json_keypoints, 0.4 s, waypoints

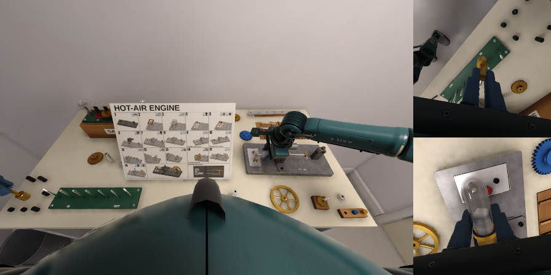R 456 -236 71, 18 3 -98, 98 -2 18, 30. L 262 510 209, 0 0 -100, 87 49 0, 9. Base. Head 0 50. Camera 106 0 593, 64 0 -77, 0 -100 0
{"right": {"points": [434.1, -240.0, 189.1, 431.8, -235.5, 66.7, 480.5, -236.7, 75.7]}, "left": {"points": [262.2, 509.5, 329.0, 274.7, 517.2, 209.0, 249.3, 502.9, 209.0]}, "base": [0.0, 0.0, 0.000], "head": [0.001, 0.874]}

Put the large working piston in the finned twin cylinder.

{"right": {"points": [435.7, -241.5, 190.2, 447.6, -236.9, 70.4, 467.4, -237.4, 74.1]}, "left": {"points": [262.5, 509.5, 329.0, 271.1, 514.9, 209.0, 253.6, 505.1, 209.0]}, "base": [-0.1, 0.3, 0.000]}
